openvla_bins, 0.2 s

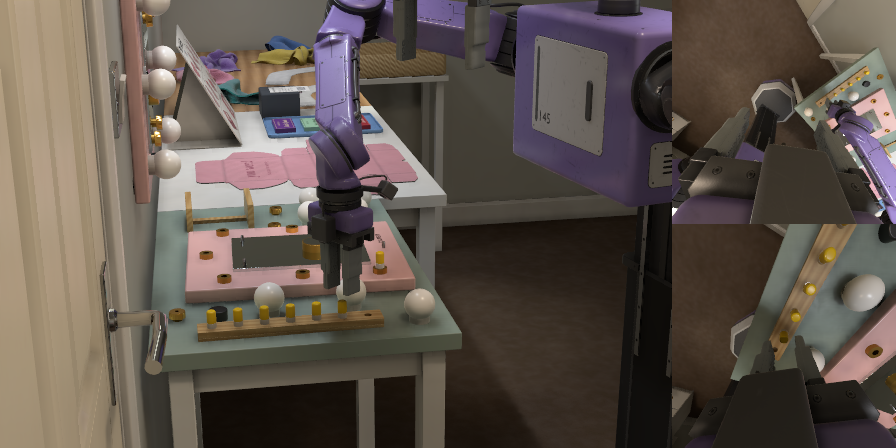R 8 89 1635, 2 95 31, -70 -21 68, 31. L 126 -206 1299, 2 95 31, -73 -20 65, 94. Base. Camera 662, -2 -95 -31

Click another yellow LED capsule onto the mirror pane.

128 138 131 128 128 128 85 128 128 128 128 128 128 255 128 128 128
